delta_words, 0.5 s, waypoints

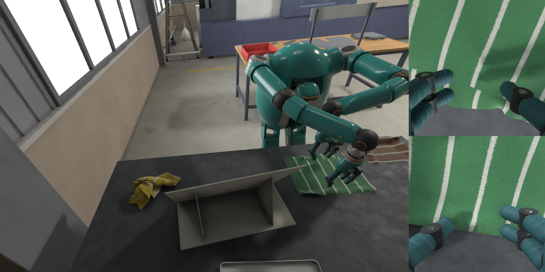R 475 673 521, 2 99 11, 96 -5 26, 49, tips 0 -34 145, 12 32 146, -12 33 146. L 477 674 673, 5 100 -6, -96 3 -28, 50, tips 0 34 145, 12 -33 146, -12 -33 146. Base. Camera 720, -5 61 79, 100 9 0

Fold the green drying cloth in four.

R down 27 near 1 tipaway 0 L right 1 down 27 near 2 tipaway 0 open 1
